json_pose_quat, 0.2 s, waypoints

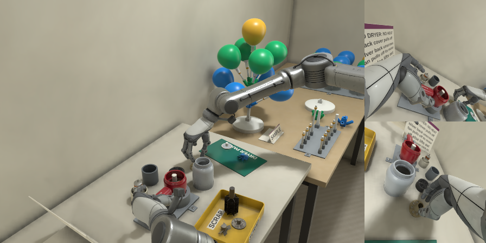R 738 -136 52, 0 0 -100, 50 86 0, 26, tips 15 30 135, 26 72 135, 7 72 135, -11 44 71. L 646 187 152, 32 -88 -34, -94 -34 0, 55, tips 11 -2 134, 16 -100 135, 6 -47 80, -11 -44 71. Base. Camera 158 702 735, 54 -70 -46, -80 -59 -4
{"right": {"position": [0.738, -0.136, 0.052], "rotation": [0.001, 0.260, 0.966, 0.000], "gripper": 0.026, "thumb": [0.015, 0.030, 0.135], "index": [0.026, 0.072, 0.135], "middle": [0.007, 0.072, 0.135], "ring": [-0.011, 0.044, 0.071]}, "left": {"position": [0.646, 0.187, 0.152], "rotation": [0.329, 0.670, -0.472, 0.469], "gripper": 0.055, "thumb": [0.011, -0.002, 0.134], "index": [0.016, -0.100, 0.135], "middle": [0.006, -0.047, 0.080], "ring": [-0.011, -0.044, 0.071]}, "base": [0.000, 0.000, 0.000]}

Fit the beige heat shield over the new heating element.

{"right": {"position": [0.738, -0.136, 0.037], "gripper": 0.031, "thumb": [0.015, 0.027, 0.135], "index": [0.026, 0.075, 0.135], "middle": [0.007, 0.075, 0.135]}, "left": {"position": [0.646, 0.187, 0.151], "middle": [0.006, -0.047, 0.079]}}
